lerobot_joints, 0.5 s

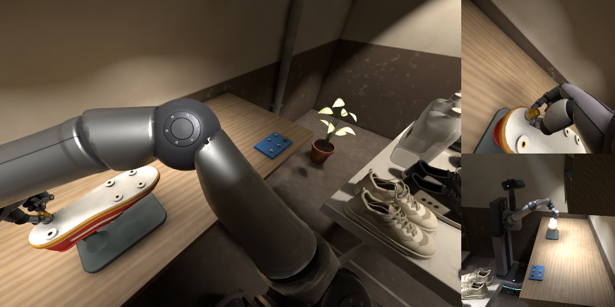R joints 129 -5 74 80 94 80 -88, 479 172 169, 0 0 -100, 99 -16 0, 3, tips 4 27 103, 14 48 104, 6 37 54, -8 35 48. Torso joints 653. Base. Head -36 44. Camera 118 -47 510, 58 -42 -70, -59 -81 0
{"j1.pos": 128.9, "j2.pos": -5.5, "j3.pos": 74.1, "j4.pos": 79.9, "j5.pos": 94.4, "j6.pos": 79.9, "j7.pos": -88.1, "grip.pos": 3, "thumb_x.pos": 3.7, "thumb_y.pos": 27.0, "thumb_z.pos": 102.7, "index_x.pos": 14.4, "index_y.pos": 47.6, "index_z.pos": 104.2, "middle_x.pos": 5.7, "middle_y.pos": 37.1, "middle_z.pos": 53.5, "ring_x.pos": -8.1, "ring_y.pos": 34.5, "ring_z.pos": 48.3, "t1.pos": 653.4, "forward.pos": 0.0, "left.pos": 0.0, "turn_left.pos": 0.0, "pan.pos": -36.1, "tilt.pos": 44.4}

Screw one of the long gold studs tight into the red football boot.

{"j1.pos": 129.3, "j2.pos": -8.0, "j3.pos": 73.4, "j4.pos": 77.1, "j5.pos": 96.0, "j6.pos": 83.5, "j7.pos": -83.4, "grip.pos": 0, "thumb_x.pos": 23.5, "thumb_y.pos": 53.9, "thumb_z.pos": 90.8, "index_x.pos": 17.3, "index_y.pos": 26.4, "index_z.pos": 94.2, "middle_x.pos": 5.7, "middle_y.pos": 37.1, "middle_z.pos": 53.4, "ring_x.pos": -8.6, "ring_y.pos": 35.4, "ring_z.pos": 47.2, "t1.pos": 653.4, "forward.pos": -0.2, "left.pos": 0.1, "turn_left.pos": 0.0, "pan.pos": -36.0, "tilt.pos": 44.4}
